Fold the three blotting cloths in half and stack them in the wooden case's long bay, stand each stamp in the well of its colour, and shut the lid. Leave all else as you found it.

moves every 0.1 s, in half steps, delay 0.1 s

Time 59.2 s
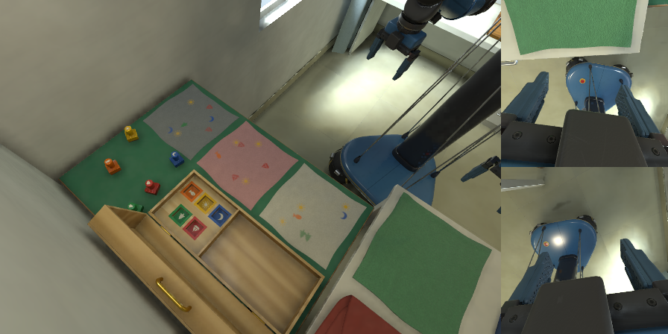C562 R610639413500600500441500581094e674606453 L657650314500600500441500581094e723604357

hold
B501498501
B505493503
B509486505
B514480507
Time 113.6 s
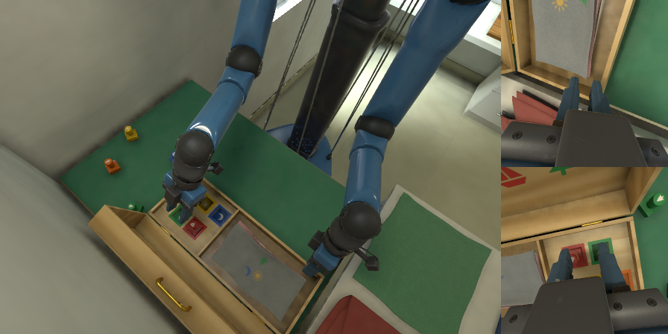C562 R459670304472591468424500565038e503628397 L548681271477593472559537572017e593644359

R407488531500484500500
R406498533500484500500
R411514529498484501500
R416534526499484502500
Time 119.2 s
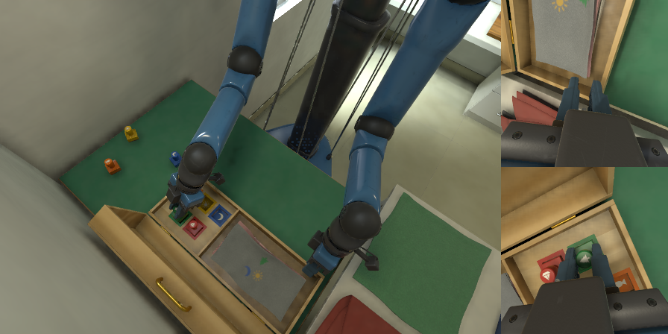C562 R457686309464590475443500582022e503631400 L548681271477593472559537572017e593644359

R500510500
R500508500
R500508500
R500508500
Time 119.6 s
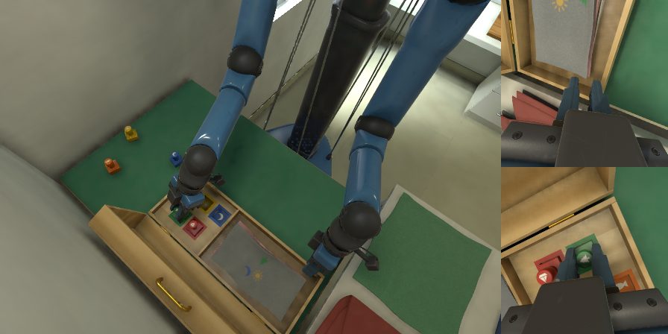C562 R457688309464590475443500582022e503631400 L548681271477593472559537572017e593644359

R500504500
hold
hold
R501500502500500500510
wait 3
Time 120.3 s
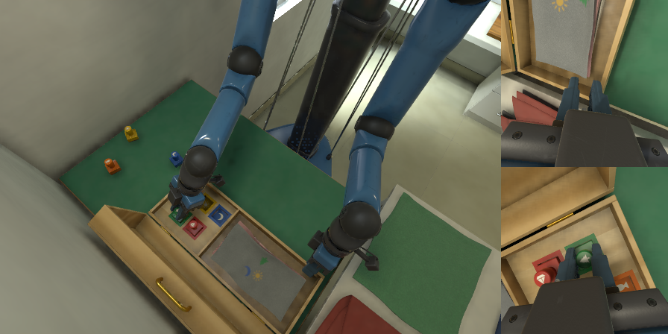C562 R457690310464590475443500582022e503631400 L548681271477593472559537572017e593644359

hold
hold
R500488500
R500468500
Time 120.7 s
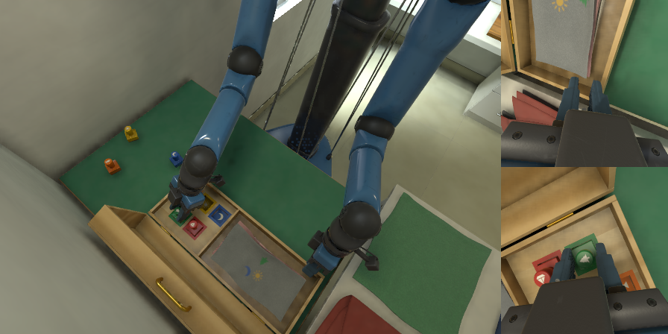C562 R457690310464590475443500582032e503631400 L548681271477593472559537572017e593644359

R500454506500500500518
R498448520
R494458542500498500500
R489478568500496500500
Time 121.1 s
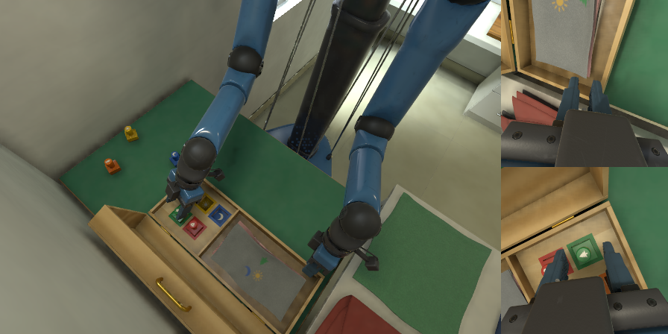C562 R456681311464590475443500582050e504632402 L548681271477593472559537572017e593644359

R487496588502496499500
R485500595502496499500
R485500595
R487500594500496500500
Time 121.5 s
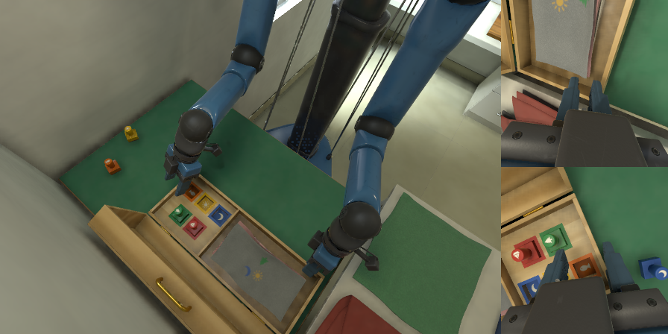C562 R454678329465590474440500580050e506640416 L548681271477593472559537572017e593644359

R487500594
R487498594502496499500
R488498583
R489500566500498500500
